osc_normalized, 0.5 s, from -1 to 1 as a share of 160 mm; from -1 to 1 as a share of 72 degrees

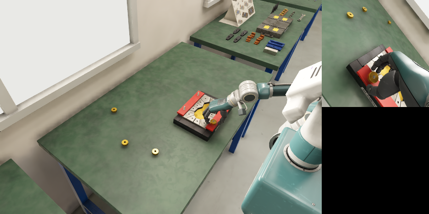R 370 -302 913, 0 0 -100, 91 41 0, 37, tips 15 20 124, 24 73 125, 6 73 125, -10 40 66, -22 39 60. Base. Camera 131 436 1696, 43 -58 -69, -79 -62 2

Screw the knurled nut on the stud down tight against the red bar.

[0.002, -0.002, 0.002, -0.003, 0.003, 0.610, 0.21, 0.000, 0.000, 0.000, 0.000, 0.000, 0.000, 0.000, 0.000, 0.000, 0.000, 0.000, 0.000, 0.000, 0.000, 0.000, 0.000, 0.000, 0.000]
